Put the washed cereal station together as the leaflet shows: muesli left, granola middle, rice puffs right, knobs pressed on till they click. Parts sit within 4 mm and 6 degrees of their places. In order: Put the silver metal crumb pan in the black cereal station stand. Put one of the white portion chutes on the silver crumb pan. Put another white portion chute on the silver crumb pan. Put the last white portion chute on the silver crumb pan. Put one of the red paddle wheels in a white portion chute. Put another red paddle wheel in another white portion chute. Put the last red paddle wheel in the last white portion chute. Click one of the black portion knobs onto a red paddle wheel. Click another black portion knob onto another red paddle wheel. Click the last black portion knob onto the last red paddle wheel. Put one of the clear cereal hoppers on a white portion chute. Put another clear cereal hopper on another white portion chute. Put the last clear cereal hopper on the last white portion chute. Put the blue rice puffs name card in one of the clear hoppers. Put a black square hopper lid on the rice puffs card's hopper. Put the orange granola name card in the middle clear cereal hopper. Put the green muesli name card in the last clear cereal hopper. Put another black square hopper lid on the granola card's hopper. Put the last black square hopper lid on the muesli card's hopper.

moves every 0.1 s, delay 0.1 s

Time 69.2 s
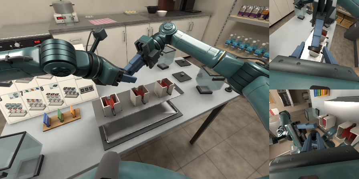C541 R492554336433544440534590528017e583546319 L494557337562558553565500424061e389528283

L500500500500500500460
L500500501500500500460
L500500501500500500460
L500500500500500500460
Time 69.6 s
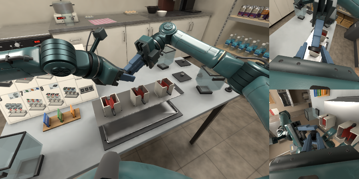C541 R492554336433544440534590528017e583546319 L494557337562558553565500424042e389528283

L500500500500500500462
hold
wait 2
R501500500500500500513
R501499501
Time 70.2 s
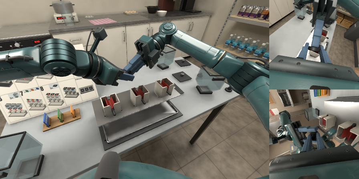C541 R492554336433544440534590528017e583546319 L494557337562558553565500424036e389528283

R501499501
R501499501
R503498502
R504497504
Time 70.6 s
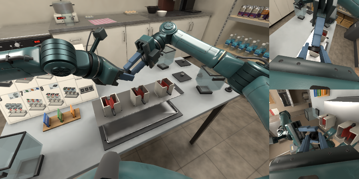C541 R492554336433544440534590528030e583546319 L494557337562558553565500424036e389528283

R505495510502499501500
R504493517506497501470 L500500499499500500500
R495494524513494502500 L499500494497497501500
R483498528520490502500 L497500488494493501500
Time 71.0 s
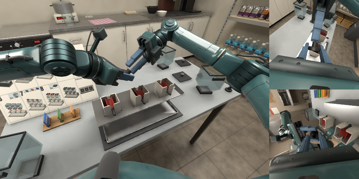C541 R494551341434546441533589532030e581544320 L494557337562558553565500424036e389528283

R471506527528485503500 L496501477488487502500
R464516521533481503500e452481510 L494503467484481503500
R465529508535477502500e465489504 L492504458481475505500
R470540495535475501500e479499502 L490507456481470506500e523470510
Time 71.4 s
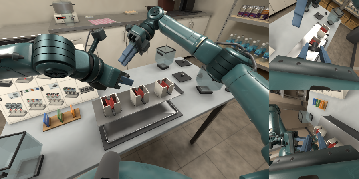C541 R484554351443563448518572567019e563537324 L492557328550568553578491438036e391524283

R476550482534472500500 L491515460483466506500e531471515
R482553475531471498500 L491524467485465506500e538479518
R485551474526472497500 L492535476488463507500
R487543478521476497500 L492543485492463507500
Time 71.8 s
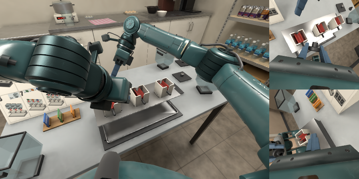C541 R473573346461585464484532593000e557539325 L488563311519584551598489483036e402513289

R491530485514482497500 L493542490496467507500
R494519490509488497500 L494538492499471506500
R498509495 L496527495500479504500
R500503498501499500500 L498517497500486502500
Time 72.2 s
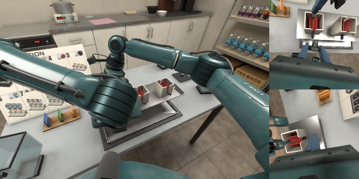C541 R469587339474593475458512590000e554542325 L485580306485588546595500531036e421516298

L499508498500493501500
R500500500500500500500
hold
hold
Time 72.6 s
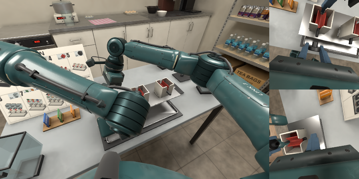C541 R469587338475594476457511590000e554543325 L484585305477587544590502543036e426518300

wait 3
R500500498 L499503503
R500500495501500500500 L498505506
R500500494 L497506509501500500500
R501499494501500500500 L496506510e496500499
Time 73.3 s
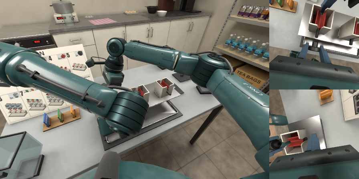C541 R469587337475594476457511590000e554543325 L484586307478587544590502543036e425519300

L496504509
L497502507
L497500507
L497500507
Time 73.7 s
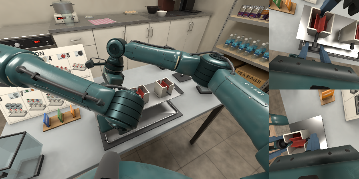C541 R470587336475594477457510590000e555543325 L482588310478587545590501543036e423519300

L497500507
L498500505
L499500503
hold
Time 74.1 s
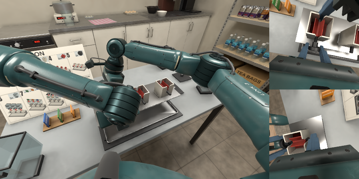C541 R470587336475594477457510590000e555543325 L481588313478587545590501543036e421519299

hold
hold
R500500498 L499500502
R501500497 L498501504
R502501497 L497501506
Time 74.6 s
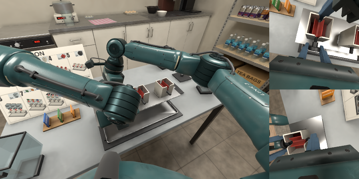C541 R470587335475594477457510590000e555543325 L481588313478587545590501543036e421519299

R502501497 L495501508
R502501496 L494502512
R503501495 L492503515
R503501494499499499500 L492503517
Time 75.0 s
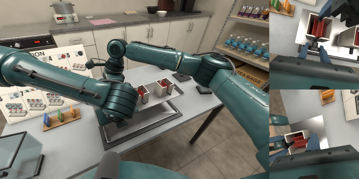C541 R470587335474594478458509590000e556543325 L480588314479587544591501542036e420520299

R504501493 L491504518
R504501492
R503501493
R502501495 L493503515
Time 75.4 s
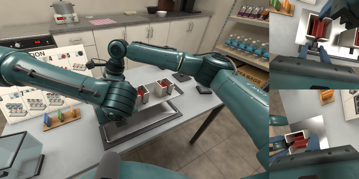C541 R470587335473594480459507591000e557543325 L480588315479588543591501542036e419520299

R500501498 L494502511
R499501501 L497502506
R498501503 L500501500
L502500496
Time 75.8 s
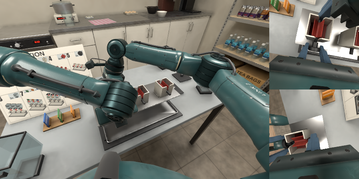C541 R470587335474594478458509590000e556543325 L480588314479588543591501542036e419520299

R500500502 L503500493
hold
hold
hold
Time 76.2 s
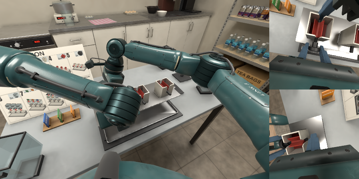C541 R470587336475594477457510590000e555543324 L481588312478586545590501543036e422520300

L501499498
hold
L501499497
Le502495499
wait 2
